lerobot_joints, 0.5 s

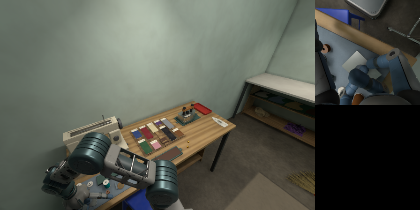R joints 0 -61 48 94 4 48 -17, 426 321 11, -5 -17 -98, 25 95 -18, 82, tips 0 -125 137, 10 0 144, 0 -24 99, -10 0 144. Torso joints 590. Base. Camera 19 122 803, 75 -38 -54, -45 -89 0
{"j1.pos": 0.1, "j2.pos": -60.8, "j3.pos": 47.9, "j4.pos": 93.9, "j5.pos": 3.9, "j6.pos": 48.3, "j7.pos": -17.2, "grip.pos": 51, "thumb_x.pos": 0.0, "thumb_y.pos": -124.6, "thumb_z.pos": 136.9, "index_x.pos": 9.8, "index_y.pos": 0.0, "index_z.pos": 144.4, "middle_x.pos": 0.0, "middle_y.pos": -23.7, "middle_z.pos": 98.6, "ring_x.pos": -9.7, "ring_y.pos": 0.0, "ring_z.pos": 144.4, "t1.pos": 589.8, "forward.pos": 0.0, "left.pos": 0.0, "turn_left.pos": 0.0}

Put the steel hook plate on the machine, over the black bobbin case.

{"j1.pos": 0.3, "j2.pos": -61.0, "j3.pos": 44.0, "j4.pos": 95.1, "j5.pos": 4.1, "j6.pos": 51.5, "j7.pos": -17.6, "grip.pos": 51, "thumb_x.pos": 0.0, "thumb_y.pos": -125.9, "thumb_z.pos": 135.7, "index_x.pos": -3.4, "index_y.pos": 0.0, "index_z.pos": 137.6, "middle_x.pos": 0.0, "middle_y.pos": -23.6, "middle_z.pos": 98.7, "ring_x.pos": 3.8, "ring_y.pos": 0.0, "ring_z.pos": 137.5, "t1.pos": 590.0, "forward.pos": 0.0, "left.pos": 0.0, "turn_left.pos": 0.0}
